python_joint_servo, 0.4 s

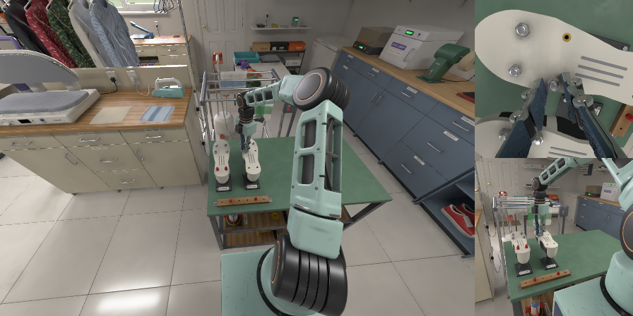R joints 21 54 40 80 -37 60 -93, 616 29 176, 0 0 -100, -87 -49 0, 24. Torso joints 427. Base. Camera -1 127 782, 67 -6 -74, -9 -100 0
arm.servo_j([0.373, 0.948, 0.703, 1.394, -0.654, 1.042, -1.630])
arm.gripper.move(0.024)
torso.move(0.427)
base.move(0.000, 0.000, 0.000)

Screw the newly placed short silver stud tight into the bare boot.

arm.servo_j([0.456, 1.024, 0.873, 1.390, -0.815, 1.112, -2.424])
